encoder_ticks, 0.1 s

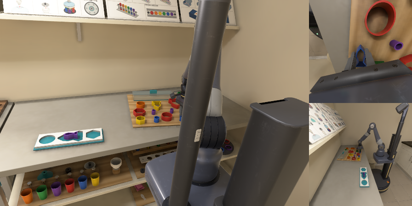R joints 23 36 102 0 42 -127, 423 -155 32, 0 0 -100, 97 25 0, 28. Torso joints 514. Base. Camera -360 388 558, 82 -37 -44, -38 -92 7
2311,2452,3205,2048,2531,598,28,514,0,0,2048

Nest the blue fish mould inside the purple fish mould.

2309,2450,3206,2048,2532,600,19,514,0,0,2048
